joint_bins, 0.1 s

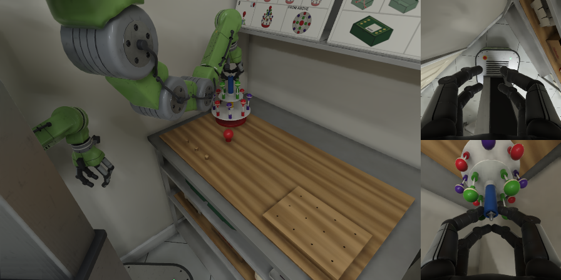R joints 22 32 23 69 144 123 35, 672 -406 226, 42 -5 -91, 12 99 0, 19, tips 18 -17 146, 18 18 146, -18 7 142, -18 -5 142. L joints -39 -54 53 102 44 -126 173, 241 70 25, 0 0 -100, 0 -100 0, 29, tips 18 23 147, 18 -22 146, -18 -22 146, -18 22 146. Torso joints 737. Base. Camera -320 -386 619, 80 7 -60, 5 -100 -6

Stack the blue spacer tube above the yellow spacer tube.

128 128 128 128 128 128 127 9 128 125 129 128 131 130 128 129 129 128 127 129 128 128 128 128 128 128 128 59 128 128 128 128 128 128 128 128 128 128 128 128 128 128 128 128
